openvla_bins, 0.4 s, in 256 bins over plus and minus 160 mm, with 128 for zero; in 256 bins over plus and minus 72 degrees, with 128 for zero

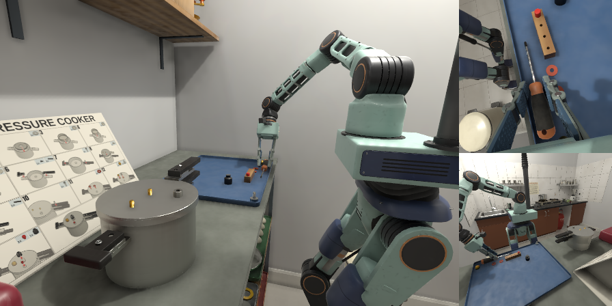R 154 42 1057, -15 95 -27, -96 -8 26, 31. Base. Camera 1124, 2 -97 -23

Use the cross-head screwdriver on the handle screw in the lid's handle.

127 129 129 128 128 128 57 128 128 128
